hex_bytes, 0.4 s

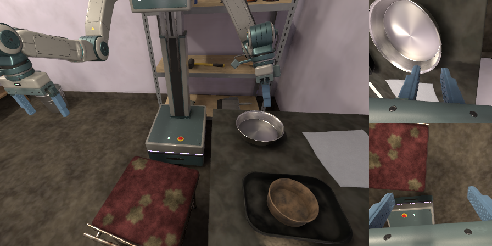R -442 312 435, 0 100 0, -99 0 14, 110. L 260 362 499, 17 88 -44, 38 35 86, 30. Camera 1239, -4 66 75, 100 6 0

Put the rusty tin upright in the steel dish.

8057FE8038008008000007DA5A98BE7C18EF4A4A2C
